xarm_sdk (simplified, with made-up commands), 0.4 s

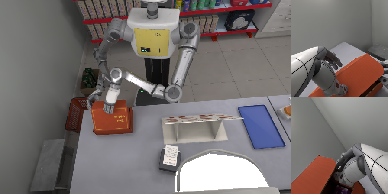R 536 -344 926, 84 39 -37, 42 -91 0, 7, tips 17 41 133, 26 65 136, 7 63 136, -11 55 131. L 529 -223 1004, 8 -25 -96, -100 1 -8, 54, tips 13 -16 134, 25 -86 136, 7 -86 136, -11 -87 131. Base. Camera 952 155 1886, -50 -15 -85, -17 98 -7
right.set_servo_cartesian([536.0, -344.2, 926.3, -179.8, -68.2, 24.7])
right.set_gripper_position(60)
right.move_thumb(17.0, 40.6, 133.2)
right.move_index(25.7, 65.0, 136.4)
right.move_middle(7.0, 63.1, 135.9)
right.move_ring(-11.0, 55.0, 130.7)
left.set_servo_cartesian([529.3, -222.6, 1003.5, -175.1, -14.5, -91.6])
left.set_gripper_position(445)
left.move_thumb(12.8, -15.6, 134.3)
left.move_index(25.2, -86.1, 135.7)
left.move_middle(6.5, -86.1, 135.7)
left.move_ring(-11.4, -86.6, 130.9)
base.move(0.0, 0.0, 0.0)

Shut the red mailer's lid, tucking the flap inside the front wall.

right.set_servo_cartesian([507.0, -381.8, 936.0, -180.7, -66.9, 38.3])
right.set_gripper_position(220)
right.move_thumb(15.0, 29.5, 134.2)
right.move_index(24.9, 71.9, 135.3)
right.move_middle(7.0, 72.4, 135.1)
right.move_ring(-11.0, 72.0, 131.6)
left.set_servo_cartesian([528.7, -222.9, 1001.5, -174.5, -14.1, -91.8])
left.set_gripper_position(444)
left.move_thumb(12.5, -15.4, 134.3)
left.move_index(25.1, -85.8, 135.7)
left.move_middle(6.4, -85.4, 135.6)
left.move_ring(-11.4, -86.7, 130.9)
base.move(0.0, 0.1, 0.0)
